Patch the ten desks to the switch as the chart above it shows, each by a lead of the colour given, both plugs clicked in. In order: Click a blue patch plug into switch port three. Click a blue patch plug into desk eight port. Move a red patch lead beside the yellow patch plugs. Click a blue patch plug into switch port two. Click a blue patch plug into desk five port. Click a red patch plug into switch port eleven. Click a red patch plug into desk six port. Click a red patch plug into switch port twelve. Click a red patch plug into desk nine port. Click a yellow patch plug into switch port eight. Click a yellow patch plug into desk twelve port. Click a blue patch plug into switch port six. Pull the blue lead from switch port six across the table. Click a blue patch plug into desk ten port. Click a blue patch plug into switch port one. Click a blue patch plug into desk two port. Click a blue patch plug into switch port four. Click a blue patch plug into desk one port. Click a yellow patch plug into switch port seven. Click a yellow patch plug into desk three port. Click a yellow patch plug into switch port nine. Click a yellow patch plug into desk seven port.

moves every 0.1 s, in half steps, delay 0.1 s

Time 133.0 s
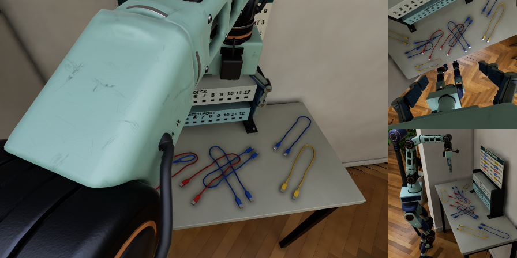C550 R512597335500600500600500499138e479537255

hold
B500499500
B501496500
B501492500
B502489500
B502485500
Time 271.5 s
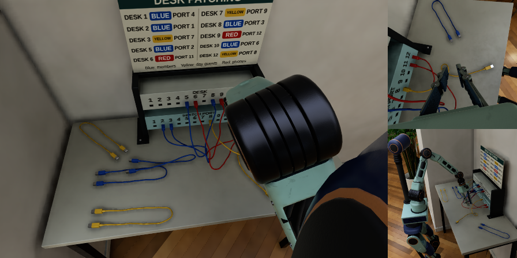C550 R553671369537591522550500414027e518553287

R516516470499538502500
R514516471499538502500
R514514471499536502500
R516514472499536502500
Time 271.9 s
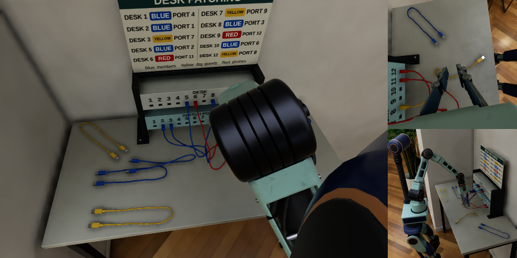C550 R556674363539591511527500404027e515555289

R516516470499538504500
R516514472499538504500
R516514470499538504500
R516516470499538504500
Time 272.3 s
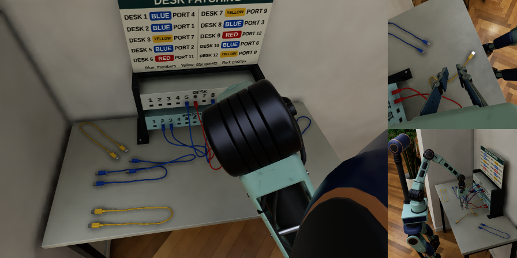C550 R560677357538592500499500400027e514557291

R516516472499536502500
R516514472501536502500
R516516470501536504500
R516518470501538504500
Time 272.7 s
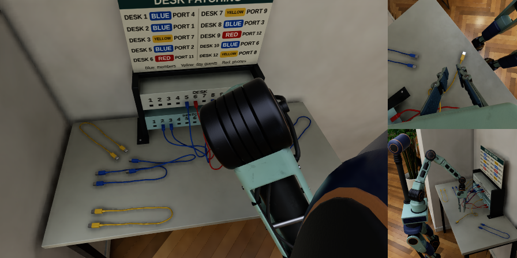C550 R563681351534593490470500404027e513560295

R516518472501538504500
R515520473501536504500
R515522473501534504500
R513526475501534502500
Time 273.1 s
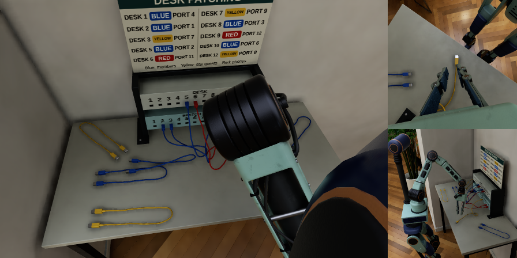C550 R567686343526595481442500419027e515562300

R511530480502528501500
R509532487502520501500
R506524492501510502500
R501512498500504500500
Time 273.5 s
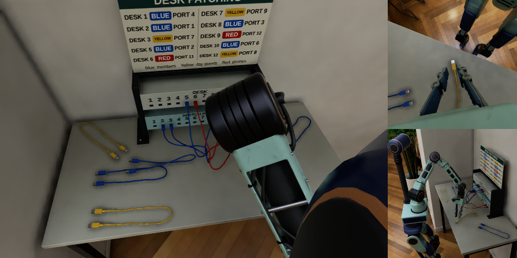C550 R569692340522595478428500431027e516564304

hold
hold
hold
R498522501500502500500
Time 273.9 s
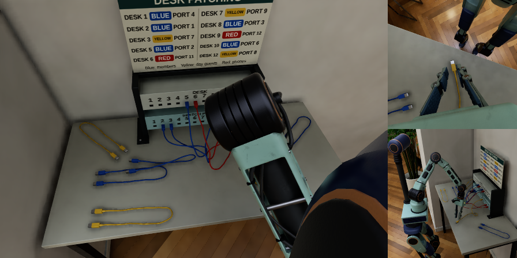C550 R569693339521595477427500432027e516565305

R496544499500506500500
R498550501500506500500
R498542501500506500500
R498530499
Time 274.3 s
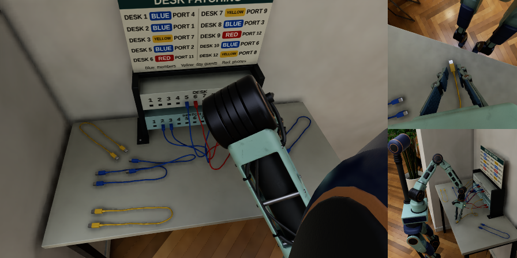C550 R569701339521595476424500434027e515570310

R500520500
R500510500
R500508500501500502490
R500508500501500502490
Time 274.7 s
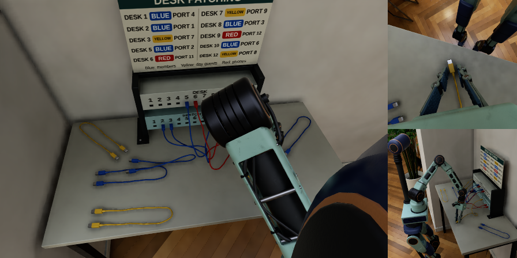C550 R569705339520595476423500436027e515573313

R500508500500500500490
R497508497500500500490
R497508497500500500491
R499506498500500500493
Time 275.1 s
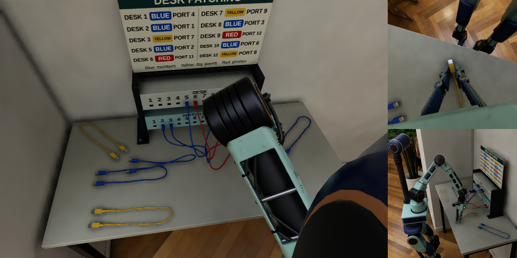C550 R569705339520595477423500436014e515573313

R499506498498500501493
R499506498498500501493
hold
hold
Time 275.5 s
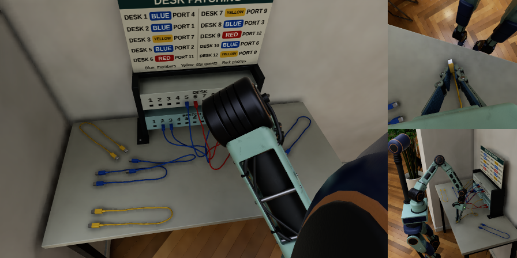C550 R569705339520595476423500436013e515573313

R498482501500496500500
R499460502500492500500
R498450507500480500500
R496452514500470500500
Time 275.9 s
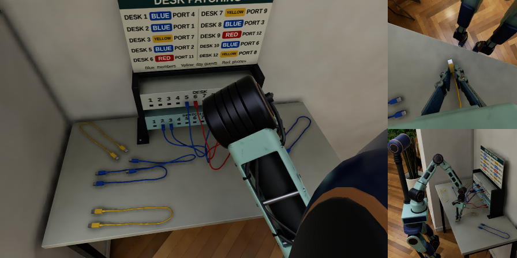C550 R568699340521595478427500432013e515570310

R493460519500466500500
R492464521500464500500
R492468523499462498500
R493470525499464498500
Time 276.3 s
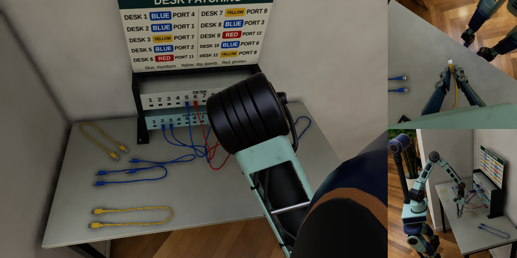C550 R567689345527595485451500413013e516562301

R492472528500464500500
R492474528500464500500
R492476528500464500500
R490476530500464500500
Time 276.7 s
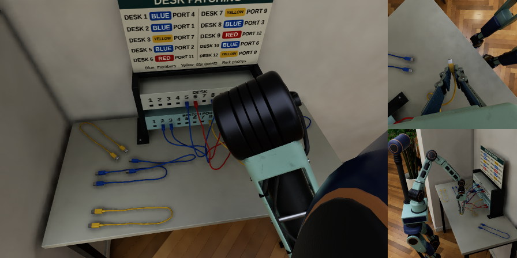C550 R565684351530595493477500403013e518558296

R491476532500464500500
R491478532500464500500
R491478532500462500500
R493478531500462500500
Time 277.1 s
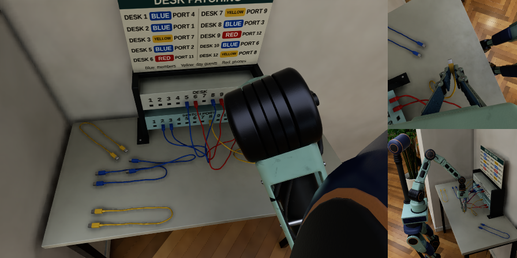C550 R563678358531595501505500400013e521554294

R493478531502464499500
R493478531502464499500
R491476532500464500500
R493476531500464500500
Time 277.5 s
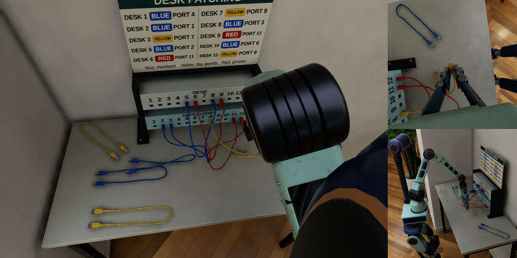C550 R561674364530595509529500404013e524552292

R492478530500464500500
R492478530500464500500
R494478533500464500500
R494478533502464499500
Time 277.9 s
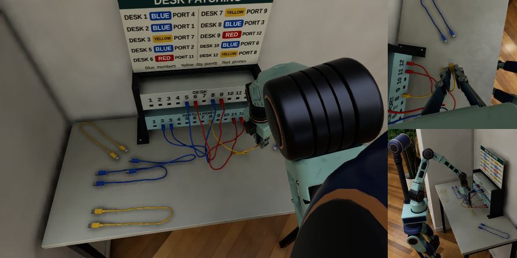C550 R559668372526595518558500418013e531548291

R493478531502464501500
R493476531500464500500
R493476531500464500500
R493478531500464500500
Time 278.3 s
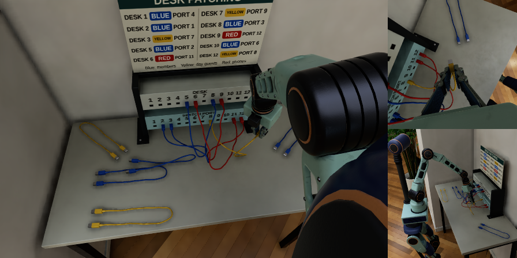C550 R558664378521595523576500434013e535547290

R494476533501464502500
R494476533501462502500
R494478533502462499500
R493478531502464499500
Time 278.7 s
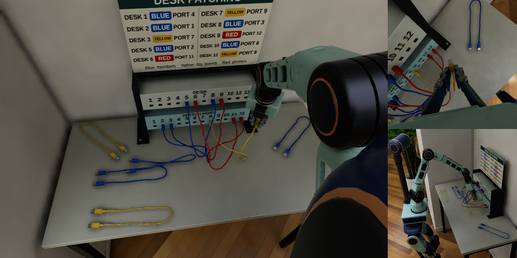C550 R556659386512595529592500462013e543545291

R494478533500464500500
R495482533500464500500
R494484535500464500500
R492484536500464500500
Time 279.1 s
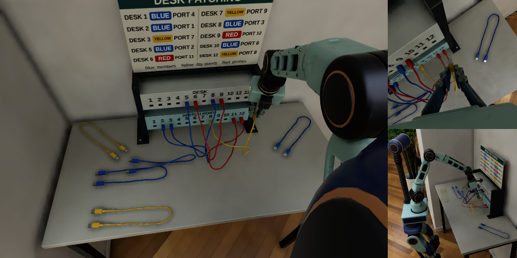C550 R555654394504595531599500489013e548546295

R493488538500466500500
R495494537501470502500
R495500537502478501500
R496506535502488499500
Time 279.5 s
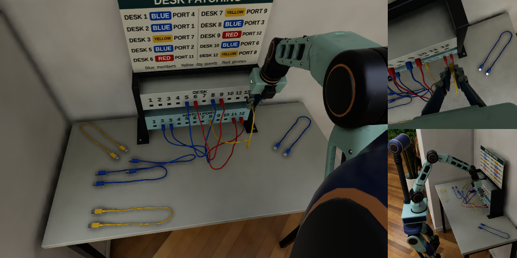C550 R554653401497595531600500509013e551548299

R496508526500494500500
R499508517
R501504510
R499502504502500499500
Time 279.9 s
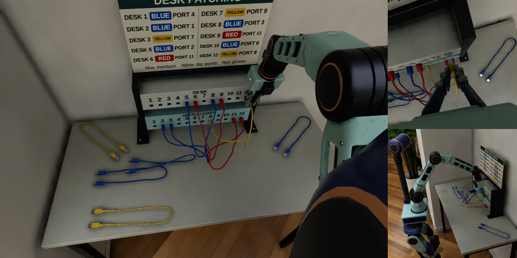C550 R553654406495595531599500514013e551551304

R499502502
hold
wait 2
R499502502
R499504504
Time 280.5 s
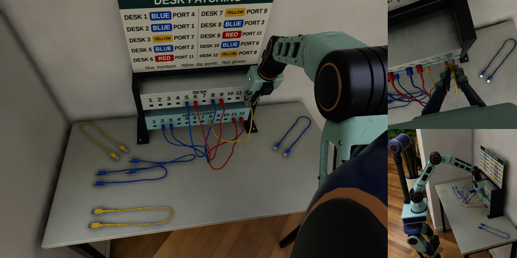C550 R553655407496595531599500514013e551552305

R500506506
R500506506
R500506508
R500506508
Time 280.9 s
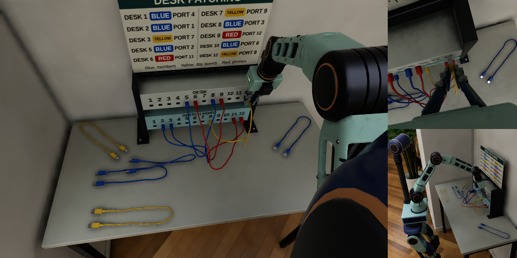C550 R553656408496595531599500514013e551553307

R499504509
R499502509
R498500507
R498498507
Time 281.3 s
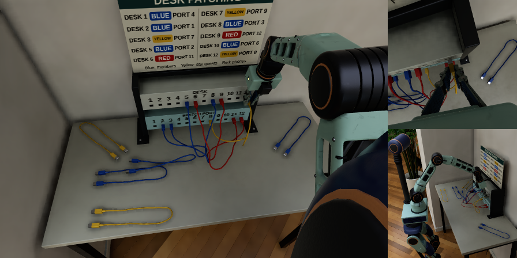C550 R553657410496595531599500514013e551554308

hold
R499498504
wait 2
R499500509
R498500513
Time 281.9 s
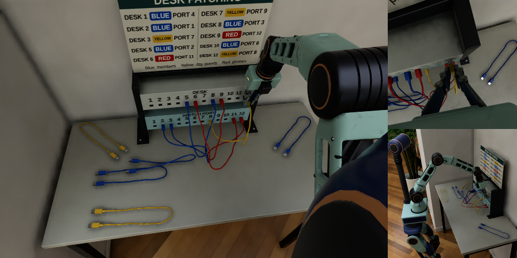C550 R552657410496595531599500514013e551554309

R497500518
R496500522
R496500526
R496502528
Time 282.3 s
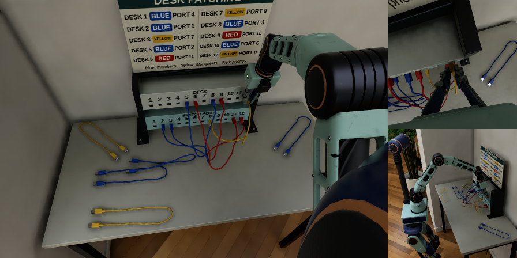C550 R552657413496595529599500514013e550556311

R497502524
R496502522
R498502515
R500502506
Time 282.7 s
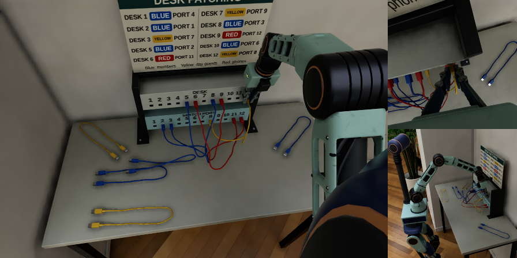C550 R552657413496596529599500514013e550557312

R500502500
R499500498
R499500498
hold
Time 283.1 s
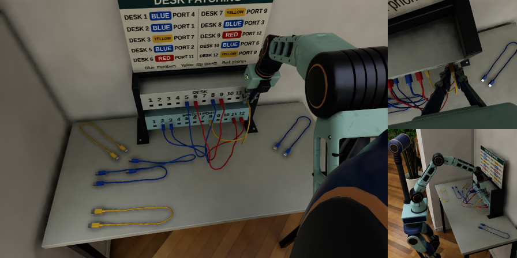C550 R552657412496595531599500514013e551555310

hold
hold
R501500496
R500500494
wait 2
R500500500
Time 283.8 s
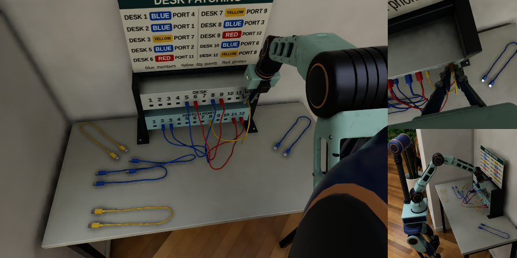C550 R552657412496595532599500514013e551555309

R498500507
R498500513
R497500518
R498500520
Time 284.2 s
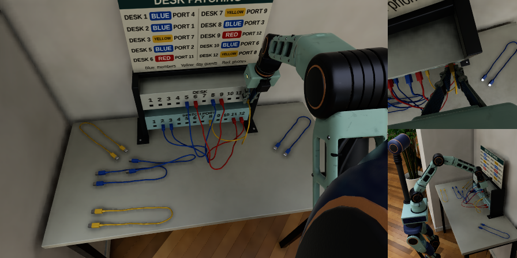C550 R552657412496595530599500514013e550556311

hold
hold
R499502509
R500502500504500501511
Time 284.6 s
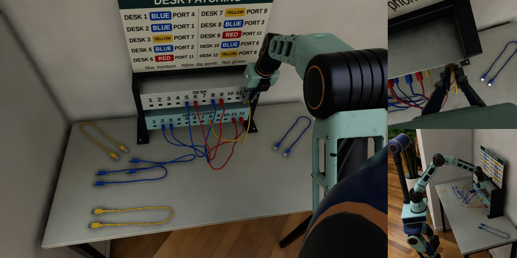C550 R552657412496595530599500514013e551556311

hold
R499500498
hold
R502496499
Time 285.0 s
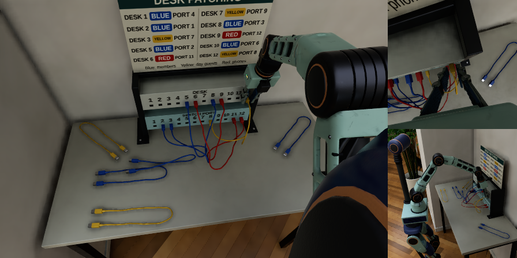C550 R552657412496595531599500514024e551555310

R502480501500498500500
R506462500502494499500
R516464491502482499500
R526480482502470499503
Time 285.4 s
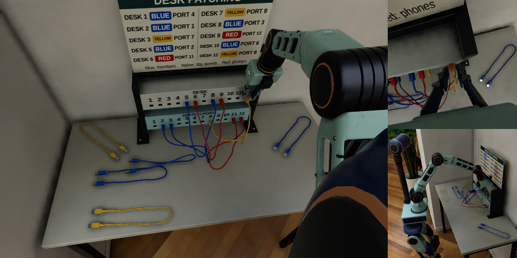C550 R553652412495595532598500518024e551554308

R530498480501464502500
R530508482501462502500
R529514487502464501500
R526518488502464501500
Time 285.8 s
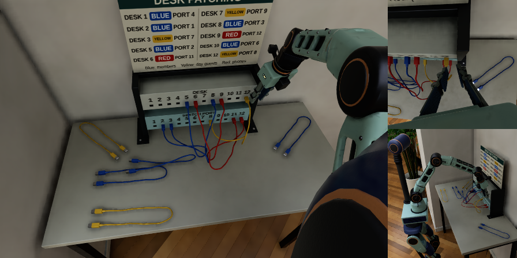C550 R560651408485594530590500544027e560552306

R526522488501464502500
R526524490500464500500
R527524492502464499500e528516516
R524522490501464502500
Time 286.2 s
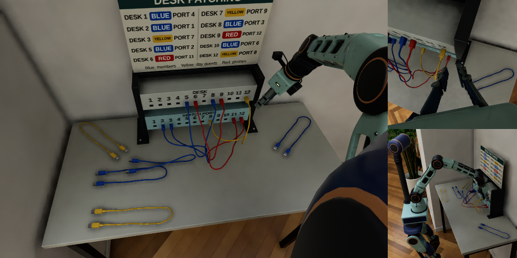C550 R566657405476594525572500569027e569554309

R524522490501464502500
R527524492502464501500
R525524492501462502500
R525524492501462502500
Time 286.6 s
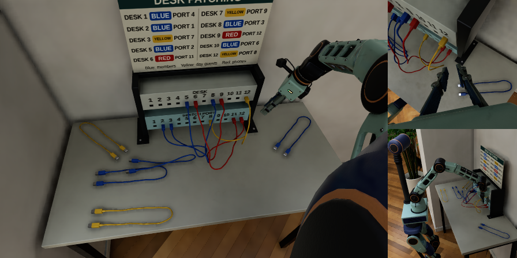C550 R571661404469593519553500585027e575558311

R525524492501464502500
R525524492501464502500
R525524492501464502500
R523524493501464502500
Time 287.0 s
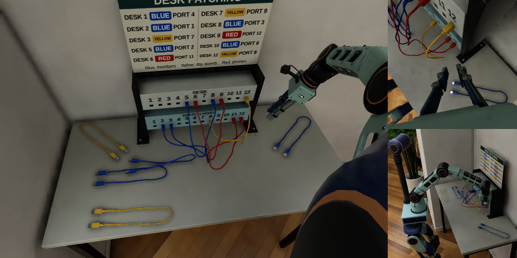C550 R576666402463593510527500596027e582564316

R524524490501464502500
R522524491501464502500
R523524493500464500500
R523524493500464500500
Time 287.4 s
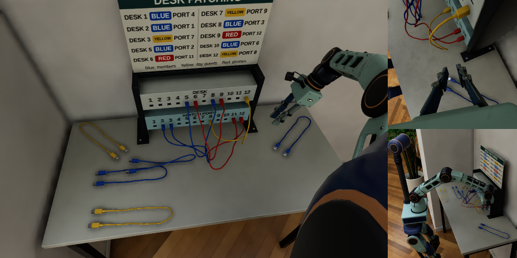C550 R581672400461592500499500600027e588572321

R523524493501464502500
R523526493499464502500
R521526494499464502500
R519526494501464502500
